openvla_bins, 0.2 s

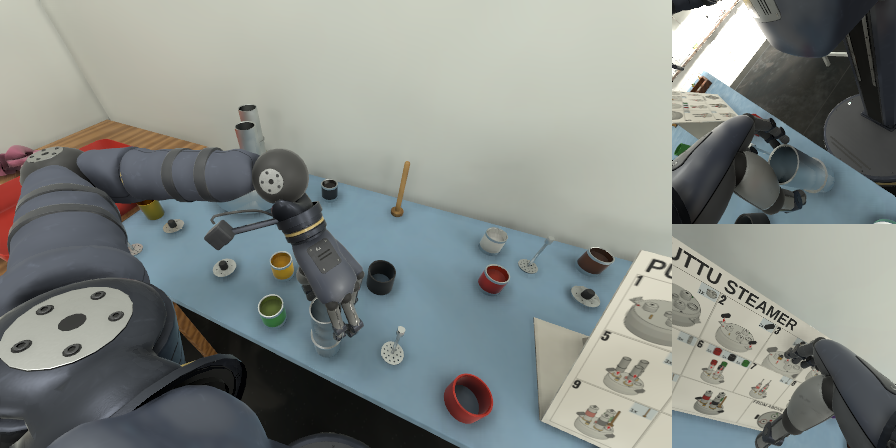R 558 197 221, 0 71 71, 57 -58 58, 96, tips 15 -12 123, 21 106 124, 4 106 125, -13 107 122, -28 104 102. L -16 139 433, 0 71 71, -64 -54 54, 64, tips 15 -7 125, 24 -86 125, 6 -86 125, -10 -40 66, -22 -39 59. Base. Head 35 45. Camera 534, 0 -71 -71

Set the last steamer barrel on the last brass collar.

128 128 128 128 128 128 255 128 128 128 128 128 128 128 128 128 128 128 128 128 128 128 128 128 128 128 128 128 146 128 125 128 128 132 128 128 132 128 128 128 128 128 128 128 128 128 128 128 128
